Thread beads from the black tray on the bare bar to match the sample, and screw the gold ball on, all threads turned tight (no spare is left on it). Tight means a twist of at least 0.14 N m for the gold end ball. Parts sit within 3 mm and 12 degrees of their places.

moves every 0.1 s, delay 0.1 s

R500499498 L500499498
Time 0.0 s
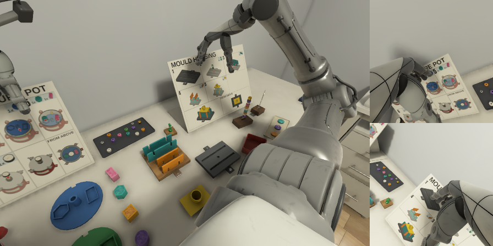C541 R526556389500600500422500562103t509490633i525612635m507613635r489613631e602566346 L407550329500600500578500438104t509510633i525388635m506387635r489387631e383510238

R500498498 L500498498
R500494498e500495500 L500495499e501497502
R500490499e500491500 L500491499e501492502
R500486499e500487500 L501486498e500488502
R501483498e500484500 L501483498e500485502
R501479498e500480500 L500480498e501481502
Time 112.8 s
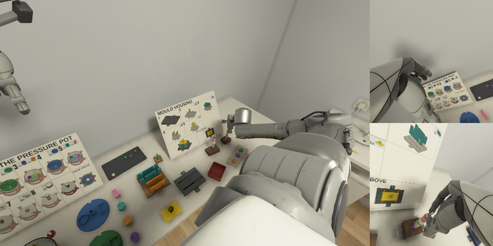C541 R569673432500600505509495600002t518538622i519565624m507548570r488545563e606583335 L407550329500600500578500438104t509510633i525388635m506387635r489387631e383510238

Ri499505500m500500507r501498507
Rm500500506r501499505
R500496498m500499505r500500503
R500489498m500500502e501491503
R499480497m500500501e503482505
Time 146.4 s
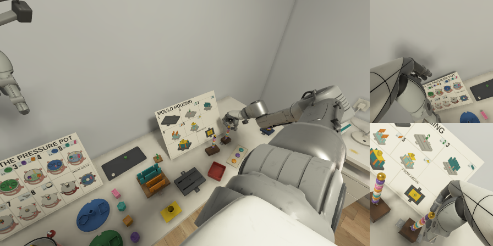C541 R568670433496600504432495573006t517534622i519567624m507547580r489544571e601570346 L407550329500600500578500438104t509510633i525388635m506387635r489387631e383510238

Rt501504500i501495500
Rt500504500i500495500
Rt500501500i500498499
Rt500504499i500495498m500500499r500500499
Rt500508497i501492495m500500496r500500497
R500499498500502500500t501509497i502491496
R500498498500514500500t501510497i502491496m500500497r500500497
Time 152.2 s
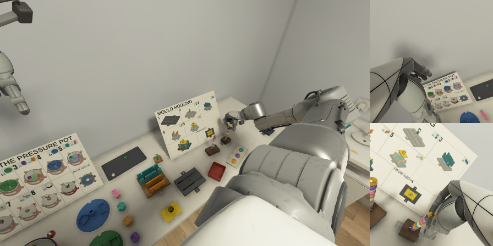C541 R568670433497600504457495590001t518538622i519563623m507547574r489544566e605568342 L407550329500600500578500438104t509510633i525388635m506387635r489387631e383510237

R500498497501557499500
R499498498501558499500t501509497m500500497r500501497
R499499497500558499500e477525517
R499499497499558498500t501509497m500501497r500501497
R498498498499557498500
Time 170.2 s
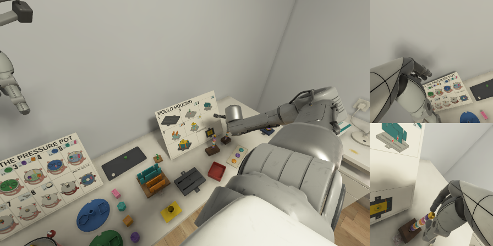C541 R568670433503600505521495598009t517532622i518569624m506546580r489543571e602568346 L407550329500600500578500438104t509510633i525388635m506387635r489387631e383510238

R502498499500442502500
R502498499500444502500
R502499498500454502500
R501498499500467502500
R500498498500482501500
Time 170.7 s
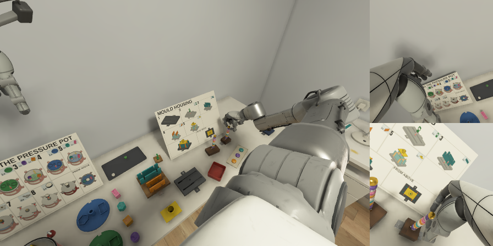C541 R568670433497600504434495575009t517532622i518569624m506546580r489543571e602570345 L407550329500600500578500438104t509510633i525388635m506387635r489387631e383510237

R500498498t500502500i500498500
Rt501505500i500495500
Ri500495500
Rt501505500i501494500
Rt501505500i501494499
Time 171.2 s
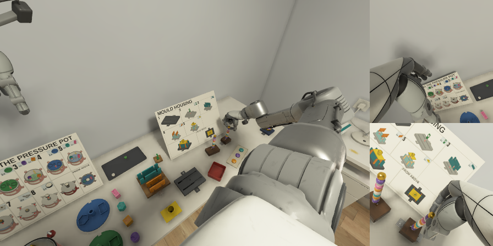C541 R568670433497600503432495574002t517537622i519565625m506546580r489543571e602570345 L407550329500600500578500438104t509510633i525388635m506387635r489387631e383510238

Rt500502499i500497498
Rt500505498i500494497m500501498r500500498
Rt500508496i501491495m501500496r500500497
R500498498501502500500t501509497r500500497
R500498498501514500500t501510497i502491496m500500497r500500497
R500498497500529500500t501509497m500500497r500500497
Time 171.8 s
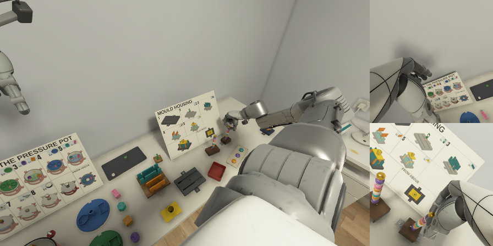C541 R568671433497600504435495576001t518538622i519564623m507547576r489543568e603570344 L407550329500600500578500438104t509510633i525388635m506387635r489387631e383510237

R500498498500543500500t501509497m500500497r500500497
R500498498501552500500t500509497m500500497r500501497e499496502
R499498497501557500500t501509497m500500497r500501497
R499498498501558499500
R499498497500558499500t501509497m500500497r500501497e477523517
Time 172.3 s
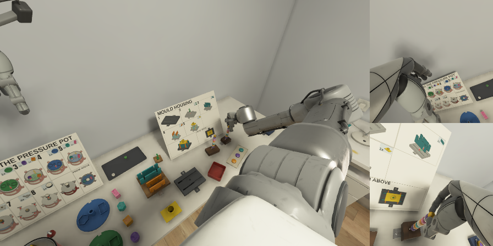C541 R568670433499600506518495598001t518538622i519564624m507547572r489544563e602570345 L407550329500600500578500438104t509510633i525388635m506387635r489387631e383510238

R499499497499558499500
R499498498499557498500
R498498497499557498500t501509497m500501498r500502499
R497498498499558499500e447541521
R497498498499556499500
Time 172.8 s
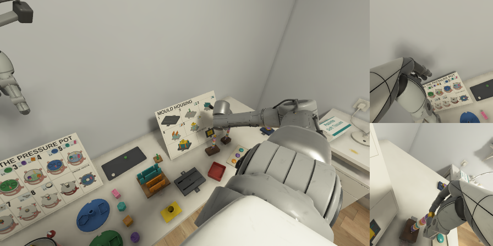C541 R568671432504600503595496531001t518538622i519564624m507547568r489546560e584588354 L407550329500600500578500438104t509510633i525388635m506387635r489387631e383510238

R497498498499546499500
R497498498499533499500t501507498i501493497m500501500
R499498497499518498500t500502499i500498499m500501500
Rt500499500i500501500m500499500
R501498498500501499500m500499500
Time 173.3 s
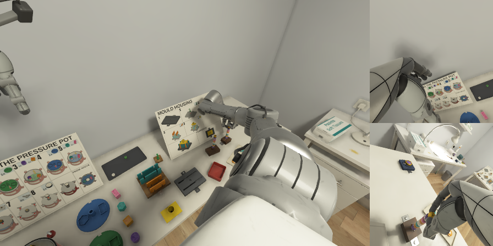C541 R568671432505600498595495470003t518537622i519564624m507549568r489547560e568596359 L408550329500600500578500438104t509510633i525388635m506387635r489387631e384510237

Rt500499500i500501500
hold
Rt500497500i500503500
hold
Ri500503500m500500501r500499501
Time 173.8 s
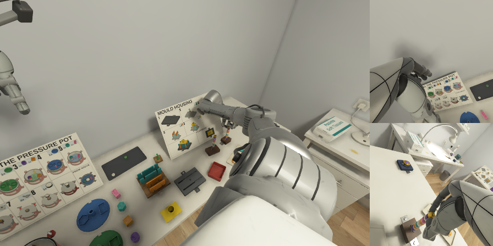C541 R568671432505600498595494470006t517535622i519567624m507548568r489547560e567596359 L407550329500600500578500438104t509510633i525388635m506387635r489387631e384510237

Ri499501500m500499506r500498505
R500498498500498500500t500499500i499501500m500498508r500497507
R501498498500486500500m500499508r500497507
R501498498500471500500m500501506r500499506e530489491
R502499497500457501500m500501504r500500504
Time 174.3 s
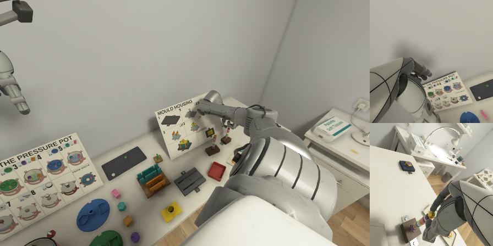C541 R568670432506600499598494484008t517533622i518569624m507546576r489543568e574593357 L408550329500600500578500438104t509510633i525388635m506387635r489387631e384510237

R502498497500448501500
R502498497500443501500r500500501e547464483
R501498498500442501500m500500501
R500499498500442501500
R500499499500442502500e528464485
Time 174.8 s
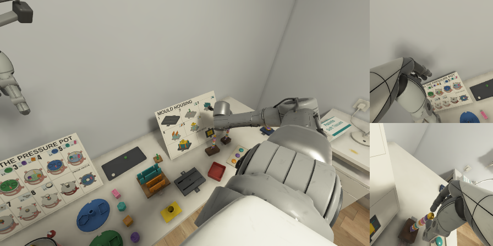C541 R568671433505600503567494574009t517533622i518570624m507547580r489543571e597575348 L407550329500600500578500438104t509510633i525388635m506387635r489387631e383510238

R500498499500442502500
R501498498500442502500
R501499498500442502500
R502499499500444502500
R502498499500454502500
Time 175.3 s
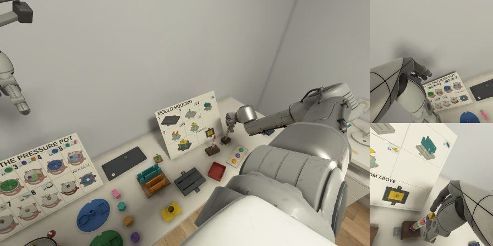C541 R568671433499600504458496591009t517533622i518570624m507547580r489543571e604568344 L407550329500600500578500438104t509510633i525388635m506387635r489387631e383510238

R501497499500467502500
R501498498500482501500
R501498498500494501500
hold
R500498498
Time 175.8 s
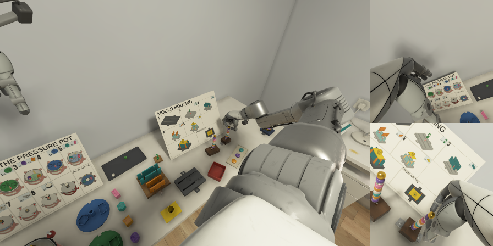C541 R568671433497600504432495573009t517533622i518570624m507547580r489543571e602570345 L407550329500600500578500438104t509510633i525388635m506387635r489387631e383510237

Rt500501501i500498500
Rt501504501i501495500
Rt501505500
Rt501506500i500494500
Rt501506500i500495500
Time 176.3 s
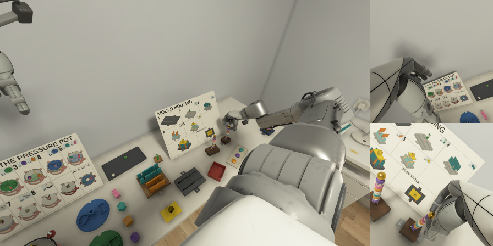C541 R568671433497600503432495573003t517536623i519565624m507547580r489543571e602571345 L407550329500600500578500438104t509510633i525388635m506387635r489387631e383510238

Rt500503499i500497498
Rt500506497i501494496m500500497r500500498
Rt501510495i502490494r500500497
R500498498500502500500t501510496m500500496r500500497
R500498498501514500500t501510497m500500497r500500497
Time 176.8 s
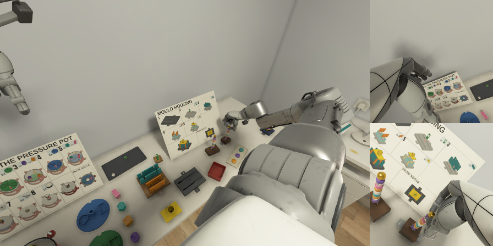C541 R568671433497600503433495574001t518538622i519564623m507547577r489543568e602570345 L407550329500600500578500438104t509510633i525388635m506387635r489387631e383510237

R500498498501529500500t501509497m500500497r500500497
R500498497500543500500t500509497m500500497r500500497
R499498497500553500500t500509497m500500497r500501497e498494504
R499498497501557500500t500509497m500500497r500501497
R499498498501558499500t500509497m500500497r500501497e483510515
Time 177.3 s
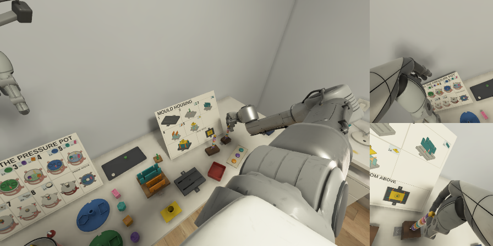C541 R568670433499600505507495600001t518538622i519564623m507547572r489544563e603568344 L407550329500600500578500438104t509510633i525388635m506387635r489387631e383510238

R499498497500558499500t500509497m500500497
R499498497499558498500t500509497m500501497r500501498
R499499497499558498500t500509497
R498499497499557499500t500509497m500501499r500501499e455543520
R497499498499558499500t500509497m500501499r500501499
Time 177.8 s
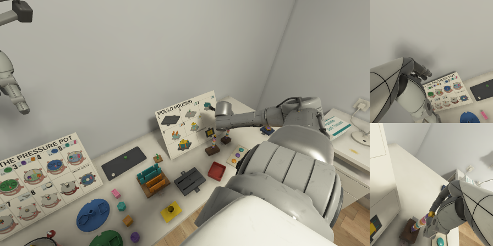C541 R569671433503600503591496541001t518538622i519564623m507548568r489546561e589584352 L407550329500600500578500438104t509510633i525388635m506387635r489387631e383510238

R497498498499556499500t500509497
R497499497498546499500t500509497
R498498497499533498500t500507498i501493497
R499498497499518498500t500502499i500498499
Rt500499500i500501500
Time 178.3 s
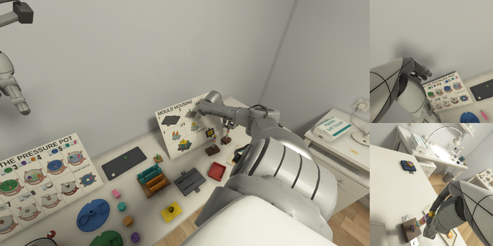C541 R568671432505600498595495470003t518537622i519564623m507549567r489546560e568596359 L408550329500600500578500438104t509510633i525388635m506387635r489387631e384510237

hold
R500498498i500501500
Rt500499500
Rt500497500i500503500
Rt500496499
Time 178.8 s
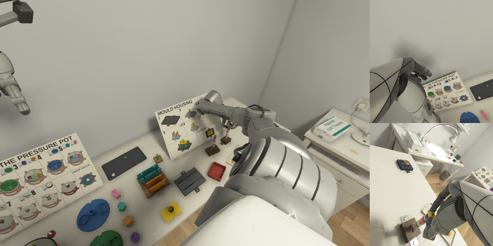C541 R568671432505600498595494470006t517535622i519566623m507549567r489546560e566596359 L407550329500600500578500438104t509510633i525388635m506387635r489387631e383510237

Rt500497500m500499502r500499501
Rm500499506r500498505
R501498498501498500500m500498508r500499506
R501498498501486500500m500499508r500499506
R501498498500471500500m499500506r500499506e530488492
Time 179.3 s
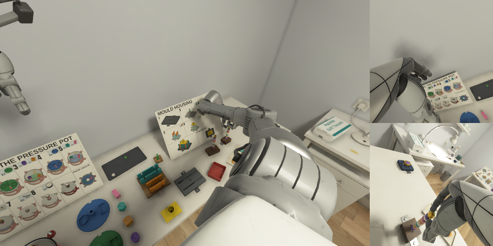C541 R568671432506600499597494478008t517533622i519569623m507546575r489545566e570595358 L408550329500600500578500438104t509510633i525388635m506387635r489387631e384510237

R502499498500457500500i499501500m499501504r500499505
R502498498500448501500
R502498497500444501500m500500502
R501498497500442501500r500500501e542460483
R500499498500442501500
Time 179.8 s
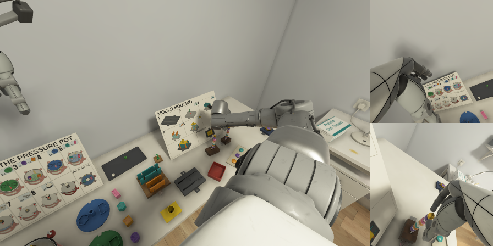C541 R568671433505600504567494574009t517533622i518570624m507547580r489544571e594579350 L407550329500600500578500438104t509510633i525388635m506387635r489387631e383510238

R500499499500442501500e526463487
R501498499500442502500
R501498499500442502500
R501498499500442502500
R502499498500444502500
